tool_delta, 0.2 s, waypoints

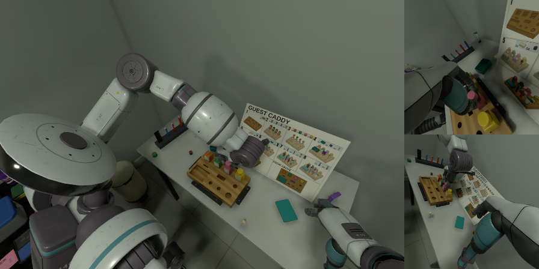R 235 570 107, -1 100 0, 10 0 99, 119, tips 21 -14 152, 30 130 154, 6 130 155. L 27 725 454, 0 100 0, 65 0 -76, 20, tips 22 -39 152, 33 -79 154, 9 -79 153. Camera 1634, -10 74 66, 99 13 0

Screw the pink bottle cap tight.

R501501500500500500500t500500500i500500500 L500499501500500549485t500489498i500506499m500505499
